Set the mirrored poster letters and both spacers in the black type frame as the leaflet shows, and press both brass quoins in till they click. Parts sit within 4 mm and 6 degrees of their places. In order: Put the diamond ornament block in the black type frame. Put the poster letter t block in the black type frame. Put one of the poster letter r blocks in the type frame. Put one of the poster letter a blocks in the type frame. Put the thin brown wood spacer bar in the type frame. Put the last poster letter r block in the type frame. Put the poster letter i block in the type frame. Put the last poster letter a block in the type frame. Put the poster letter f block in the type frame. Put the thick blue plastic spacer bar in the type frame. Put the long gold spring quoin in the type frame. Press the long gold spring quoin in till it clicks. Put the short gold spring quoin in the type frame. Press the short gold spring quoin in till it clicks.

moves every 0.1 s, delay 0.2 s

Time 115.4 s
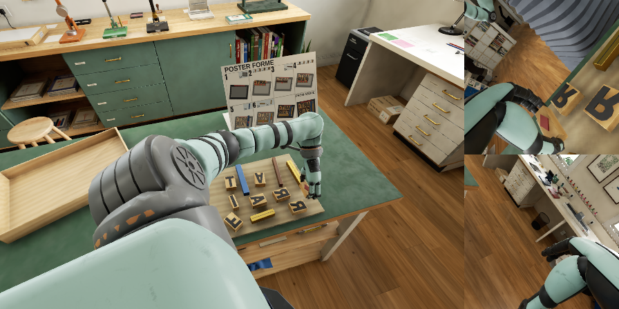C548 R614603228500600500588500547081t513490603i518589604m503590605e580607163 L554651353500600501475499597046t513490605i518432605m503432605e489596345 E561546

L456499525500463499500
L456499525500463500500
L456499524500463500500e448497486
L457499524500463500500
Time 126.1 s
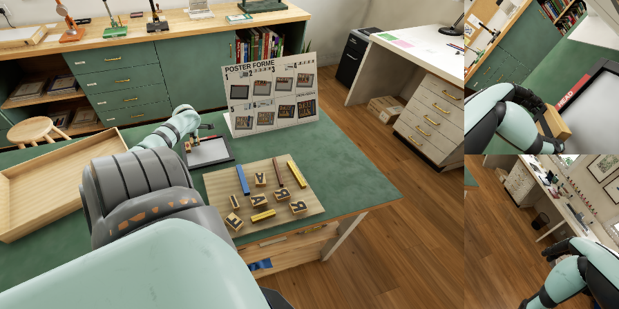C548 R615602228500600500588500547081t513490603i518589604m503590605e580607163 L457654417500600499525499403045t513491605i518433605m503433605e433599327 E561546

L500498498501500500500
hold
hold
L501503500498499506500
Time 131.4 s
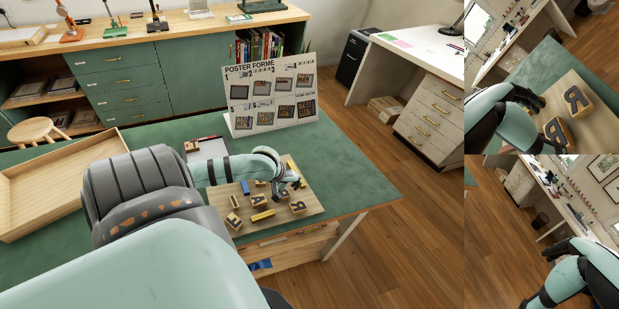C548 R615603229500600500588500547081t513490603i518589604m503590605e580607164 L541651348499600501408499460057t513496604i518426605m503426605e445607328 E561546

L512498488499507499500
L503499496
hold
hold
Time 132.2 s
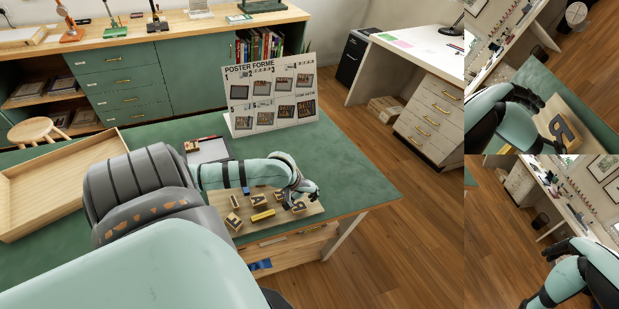C548 R615603229500600500588500547081t513490603i518589604m503590605e580607163 L550653341500600500403500474057t513496604i518426605m503426605e454609330 E561546

L498512499
L499507499
L499503500
hold
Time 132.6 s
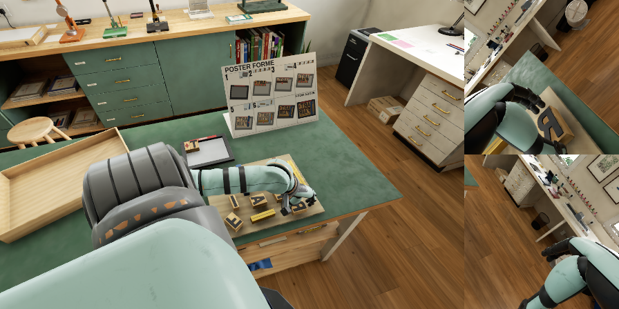C548 R615603229500600500588500547081t513490603i518589604m503590605e580607163 L549660341500600500404500473057t513496604i518426605m503426605e454610328 E561546

L500499499
hold
Lt500497500i500503500m500503500
Lt500495500i500506500m500505500
L499499499t500495500
Lt500495500i500505500m500505500
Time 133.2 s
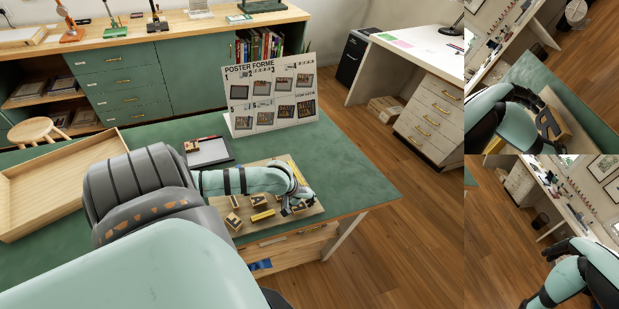C548 R615603229500600500588500547081t513490603i518589604m503590605e580607164 L549660341500600500404500473056t513496604i518427605m503427605e454611328 E561546

Lt500495500i500502500m500505500
Lt499500500i500501500m501500500
L499497500t500496500i500503500m500501500
L499490500t500491499i500506499m500502499
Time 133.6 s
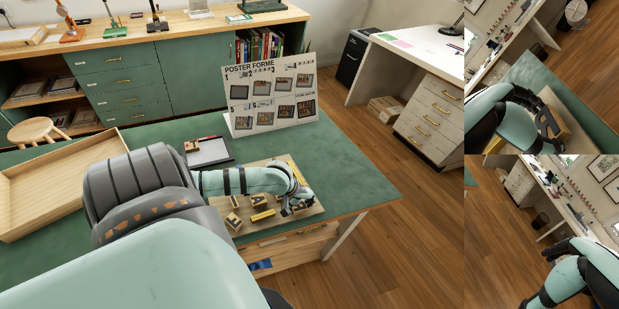C548 R615603229500600500588500547081t513490603i518589604m503590605e580607164 L549661341500600500404500473047t513492605i518432605m503432606e454611327 E561546

L498482501500499500500t501488499i500507499m500504499
L490477508500495500500
L480477517500490500500t501488499i500508499m500505499
L469485528500484500500
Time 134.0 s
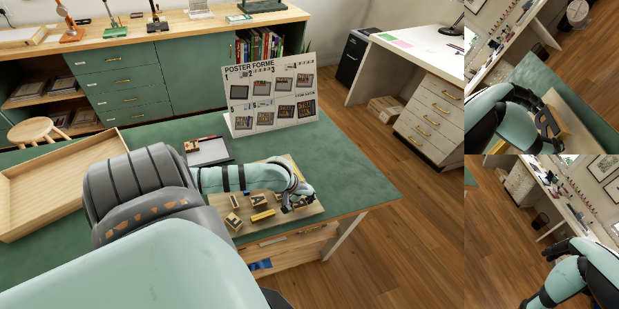C548 R615603229500600500588500547081t513490603i518589604m503590605e580607163 L548655342500600500404500472046t513491604i518433605m503432605e453610329 E561546

L460494536500479500500
L456498540500477500500
L455499540500476501500
L455500540501476501500
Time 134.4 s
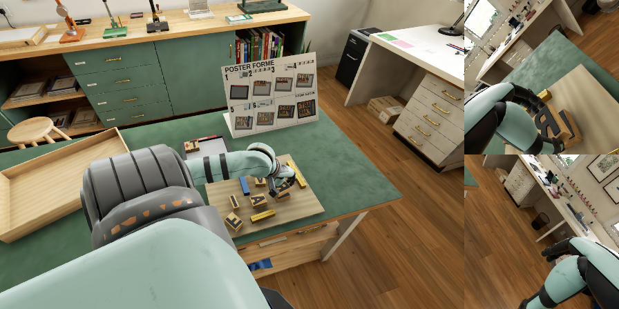C548 R615603228500600500588500547081t513490603i518589604m503590605e580607163 L534650355500600499415500448045t513491604i518433605m503432605e443606328 E561546

L455500541501476500500
L455499541501476500500
L455499540501475501500
L455499540500475501500
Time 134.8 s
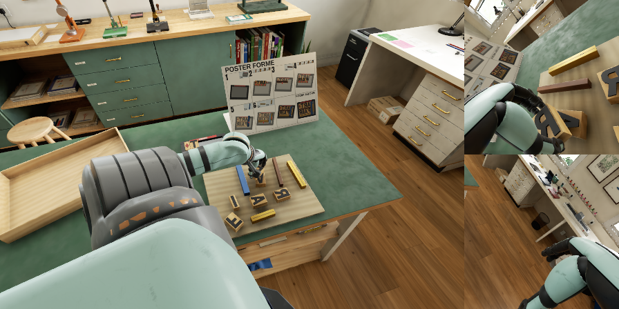C548 R615603229500600500588500547081t513490603i518589604m503590605e580607164 L515651374501600499439500421045t513491604i518433605m503432605e434603324 E561546

L455499541500476501500
L455499541501476501500
L455499540501476501500
L455499540501476501500
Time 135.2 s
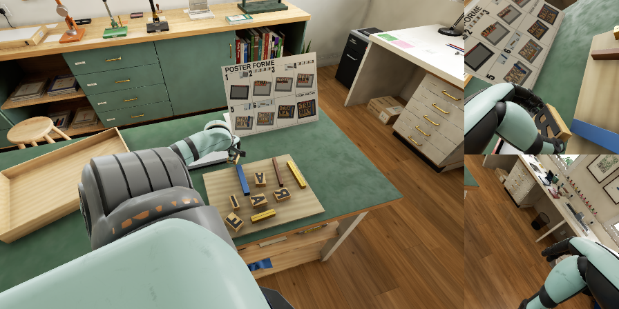C548 R615603229500600500588500547081t513490603i518589604m503590605e580607163 L495651392500600499472499404045t513491604i518433605m503432605e431602323 E561546

L455499540501476501500
L457499538501477501500
L462500534501479501500
L474504524501485501500
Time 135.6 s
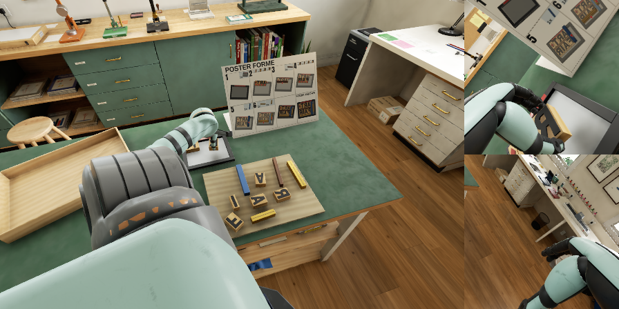C548 R615603229500600500588500547081t513490603i518589604m503590605e580607163 L476651410500600499507499400045t513491604i518433605m503432605e434601326 E561546

L486508512501492501500
L494505503
hold
L500499499
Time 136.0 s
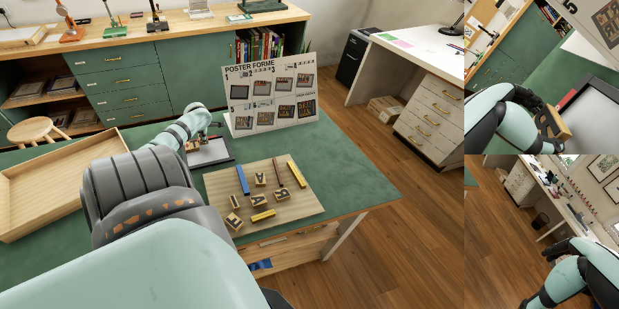C548 R615603228500600500588500547081t513490603i518589604m503590605e580607163 L466654419500600499526499403045t513491604i518433605m503432605e439601330 E561546

L500499499
L500499499
L500503500499499502500
L501508500498498503500
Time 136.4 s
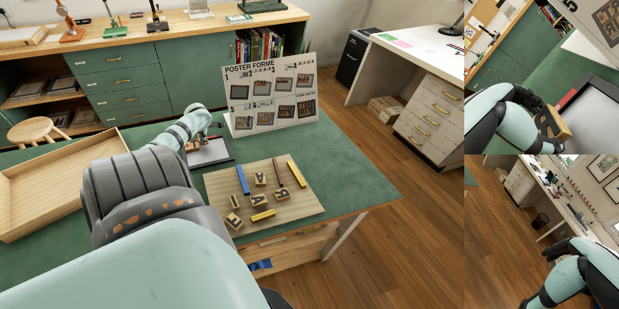C548 R615603229500600500588500547081t513490603i518589604m503590605e580607163 L466654420500600500526500403045t513491604i518433605m503432605e439601331 E561546

L500511500
L499512500500500501500
L497508499
L495503499
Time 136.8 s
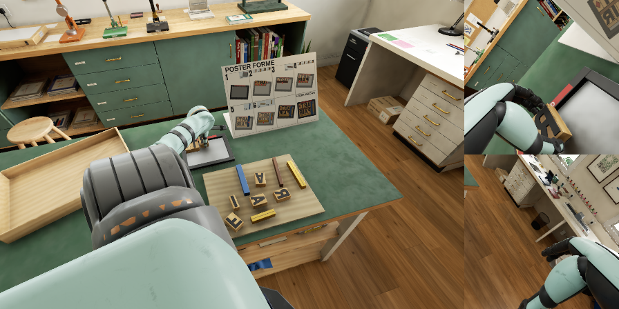C548 R615603228500600500588500547081t513490603i518589604m503590605e580607163 L466659420497600498528499404045t513491604i518433605m503432605e442602332 E561546

L496500500
L497499500t502488499i499507500m500504500
L498499499
hold
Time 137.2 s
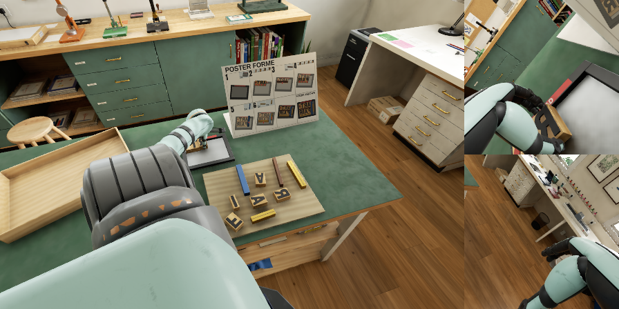C548 R615603229500600500588500547081t513490603i518589604m503590605e580607163 L464661420496600498528499404045t513491604i518433605m503433605e443602332 E561546

hold
hold
Lt500494500i500503500m500502500
L499500499t500499500i500499500m500499500
Lt500501500
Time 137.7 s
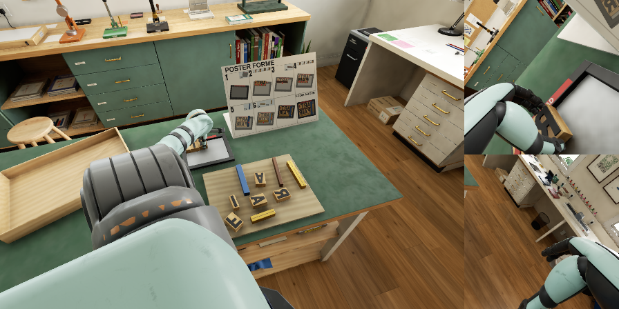C547 R615603229500600500588500547081t513490603i518589604m503590605e580607164 L464661420496600498527499404046t514491604i518433605m503433606e442602332 E561546

Lt500501500i500498500m500498500
Lt500502500i500497500m500497500
Lt500502500i500496500m500496500
L499497500t500503500i500495500m500495500
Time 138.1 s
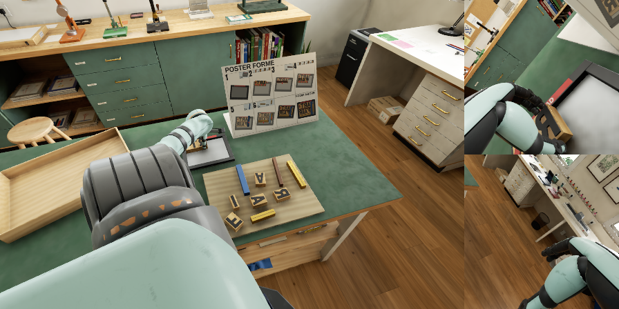C547 R615603229500600500588500547081t513490603i518589604m503590605e580607164 L464661421496600498527499404049t514493605i518432605m503431605e442602332 E561546

L500493500i500494500m500496500
L500487499t500501500
L499484498t500499500i500499500
L500488498t499499500
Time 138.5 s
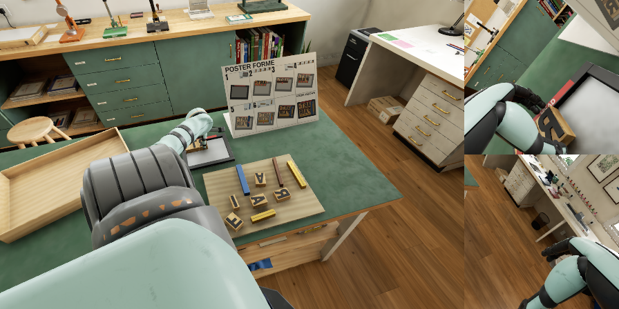C548 R615603228500600500588500547081t513490603i518589604m503590605e580607163 L464660420496600498527499404057t514496605i518427605m503426605e442602332 E561546

L500494499
L500497499m500501500
hold
L500497498m501500500
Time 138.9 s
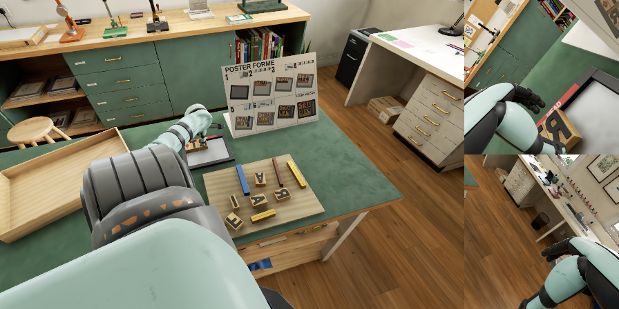C548 R615603229500600500588500547081t513490603i518589604m503590605e580607163 L464656420496600498528499404056t513495605i518426605m503426605e441601332 E561546

L502489496500502500500m500499500
L506483490500505500500
L516486476500513499500e480497487
L527492463500522499500
L531496457500526499500
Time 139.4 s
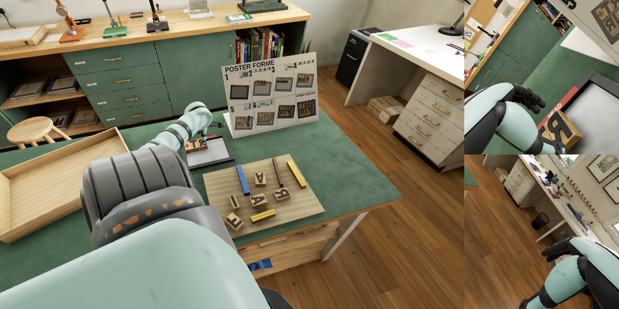C548 R615603228500600500588500547081t513490603i518589604m503590605e580607163 L465653418496600498524499403056t513495605i518426605m503426605e438600330 E561546

L532498455500527499500
L532499455499527499500
L532499455499527499500
L533499456499527498500
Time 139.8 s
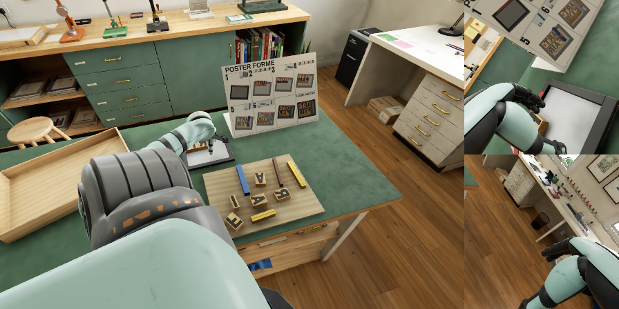C548 R615603229500600500588500547081t513490603i518589604m503590605e581607164 L478651401496600500488500401057t513495605i518426605m503426605e428600322 E561546

L533499456499527498500
L532499455499527499500
L532499455499527499500
L533498456499527499500
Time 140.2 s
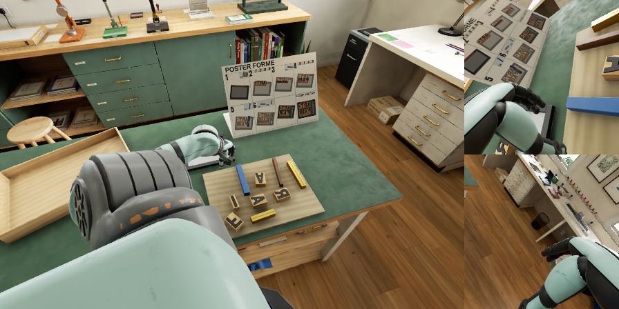C548 R615603229500600500588500547081t513490603i518589604m503590605e580607164 L492651382498600501450500414057t513495605i518426605m503426605e423597318 E561546

L533498456498527499500
L531499457498526499500
L529499460499524499500
L524498468499520499500
